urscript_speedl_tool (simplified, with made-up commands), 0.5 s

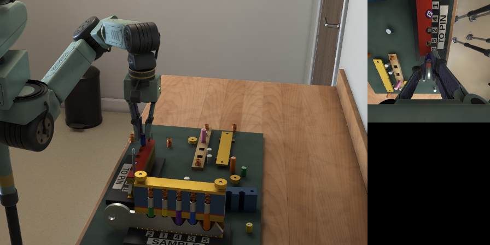R -94 618 1210, 0 100 0, -99 0 15, 11. Base. Camera 744, 1 44 90, 100 -2 0

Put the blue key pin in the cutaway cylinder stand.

speedl(in_tool([0.000, 0.000, 0.022, 0.00, 0.00, 0.00]), a=5)
rq_move(238)
set_base([0.000, 0.000, 0.000])
